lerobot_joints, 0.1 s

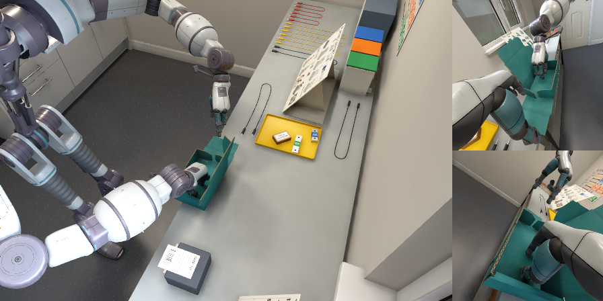R joints 77 33 -89 99 72 -41 -20, 602 66 804, 6 1 -100, 14 99 2, 16, tips 21 32 152, 23 83 155, 9 54 93. L joints 47 71 -47 107 102 -48 -36, 570 324 900, -9 -17 -98, -59 80 -9, 67, tips 21 0 153, 22 -120 155, 8 -54 93. Torso joints 521. Base. Camera 960 -498 1878, -24 57 -79, 93 37 -1
{"right_j1.pos": 77.0, "right_j2.pos": 32.9, "right_j3.pos": -89.0, "right_j4.pos": 98.6, "right_j5.pos": 71.9, "right_j6.pos": -41.4, "right_j7.pos": -20.1, "right_grip.pos": 13, "right_thumb_x.pos": 21.4, "right_thumb_y.pos": 32.4, "right_thumb_z.pos": 152.5, "right_index_x.pos": 23.1, "right_index_y.pos": 83.3, "right_index_z.pos": 154.7, "right_middle_x.pos": 8.6, "right_middle_y.pos": 54.3, "right_middle_z.pos": 92.5, "left_j1.pos": 46.6, "left_j2.pos": 71.3, "left_j3.pos": -46.7, "left_j4.pos": 106.7, "left_j5.pos": 102.0, "left_j6.pos": -47.9, "left_j7.pos": -35.6, "left_grip.pos": 56, "left_thumb_x.pos": 21.4, "left_thumb_y.pos": 0.5, "left_thumb_z.pos": 153.2, "left_index_x.pos": 21.8, "left_index_y.pos": -119.9, "left_index_z.pos": 154.6, "left_middle_x.pos": 8.4, "left_middle_y.pos": -54.1, "left_middle_z.pos": 92.9, "t1.pos": 521.1, "forward.pos": 0.0, "left.pos": 0.0, "turn_left.pos": 0.0}

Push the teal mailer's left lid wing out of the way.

{"right_j1.pos": 75.8, "right_j2.pos": 33.1, "right_j3.pos": -89.0, "right_j4.pos": 97.4, "right_j5.pos": 72.9, "right_j6.pos": -39.3, "right_j7.pos": -22.4, "right_grip.pos": 17, "right_thumb_x.pos": 22.4, "right_thumb_y.pos": 28.1, "right_thumb_z.pos": 153.7, "right_index_x.pos": 22.9, "right_index_y.pos": 83.6, "right_index_z.pos": 154.7, "right_middle_x.pos": 8.7, "right_middle_y.pos": 54.5, "right_middle_z.pos": 92.2, "left_j1.pos": 45.0, "left_j2.pos": 71.9, "left_j3.pos": -45.5, "left_j4.pos": 109.3, "left_j5.pos": 100.5, "left_j6.pos": -43.2, "left_j7.pos": -42.4, "left_grip.pos": 45, "left_thumb_x.pos": 21.4, "left_thumb_y.pos": -10.0, "left_thumb_z.pos": 153.2, "left_index_x.pos": 21.8, "left_index_y.pos": -110.2, "left_index_z.pos": 154.5, "left_middle_x.pos": 8.4, "left_middle_y.pos": -54.1, "left_middle_z.pos": 92.7, "t1.pos": 519.9, "forward.pos": 0.0, "left.pos": 0.1, "turn_left.pos": 0.0}
